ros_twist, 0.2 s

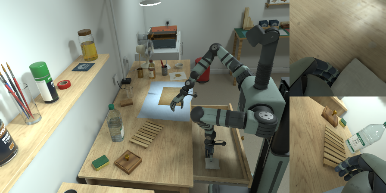R 510 -217 904, 7 5 -100, 80 60 9, 58, tips 12 4 105, 17 75 106, 4 75 105, -11 75 102. L 272 51 699, -2 58 -82, -3 82 58, 33, tips 13 -15 105, 18 -61 105, 4 -60 105, -11 -63 102. Base. Camera 385 1050 1858, 23 -81 -54, -97 -21 -10

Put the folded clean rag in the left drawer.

right_twist: {linear: {x: 0.000, y: 0.000, z: 0.000}, angular: {x: 0.00, y: 0.00, z: 0.00}}
right_gripper: {position: 0.058}
right_thumb: {thumb_x: 0.000, thumb_y: 0.000, thumb_z: 0.000}
right_index: {index_x: 0.000, index_y: 0.000, index_z: 0.000}
right_middle: {middle_x: 0.000, middle_y: 0.000, middle_z: 0.000}
right_ring: {ring_x: 0.000, ring_y: 0.000, ring_z: 0.000}
left_twist: {linear: {x: 0.001, y: -0.005, z: 0.016}, angular: {x: 0.00, y: 0.00, z: 0.00}}
left_gripper: {position: 0.042}
left_thumb: {thumb_x: 0.001, thumb_y: -0.009, thumb_z: -0.002}
left_index: {index_x: 0.000, index_y: 0.000, index_z: 0.000}
left_middle: {middle_x: -0.001, middle_y: -0.006, middle_z: 0.000}
left_ring: {ring_x: 0.000, ring_y: 0.000, ring_z: 0.000}
cmd_vel: {linear: {x: 0.000, y: 0.000}, angular: {z: 0.00}}
